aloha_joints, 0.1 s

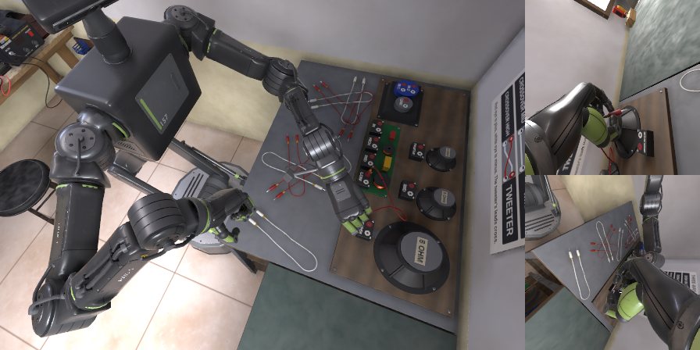R joints 66 64 -37 118 100 -87 -57, 422 -247 265, 47 -11 -87, -13 97 -19, 10, tips 17 29 106, 18 65 107, 6 44 74, -10 40 66, -21 39 60. L joints 68 4 -66 66 39 -42 -6, 659 -115 149, 54 -5 -84, -41 85 -32, 0, tips 18 -35 106, 19 -56 108, 6 -45 64, -10 -42 57, -22 -41 52. Torso joints 356. Base. Camera 567 -364 807, -24 40 -88, 93 36 -9
[1.195, 0.062, -1.150, 1.150, 0.689, -0.726, -0.112, 0.00, 0.018, -0.035, 0.106, 0.019, -0.056, 0.108, 0.006, -0.045, 0.064, -0.010, -0.042, 0.057, -0.022, -0.041, 0.052, 1.147, 1.121, -0.643, 2.063, 1.747, -1.517, -0.996, 0.11, 0.017, 0.029, 0.106, 0.018, 0.065, 0.107, 0.006, 0.044, 0.074, -0.010, 0.040, 0.066, -0.021, 0.039, 0.060, 0.356, 0.000, 0.000, 0.000]

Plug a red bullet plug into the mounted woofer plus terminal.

[1.211, 0.067, -1.213, 1.135, 0.519, -0.674, -0.162, 0.00, 0.018, -0.038, 0.104, 0.019, -0.052, 0.107, 0.006, -0.045, 0.064, -0.010, -0.042, 0.057, -0.021, -0.041, 0.052, 1.148, 1.121, -0.643, 2.063, 1.747, -1.517, -0.996, 0.11, 0.017, 0.029, 0.106, 0.018, 0.066, 0.107, 0.006, 0.044, 0.074, -0.010, 0.040, 0.066, -0.021, 0.039, 0.060, 0.356, 0.000, 0.000, 0.000]
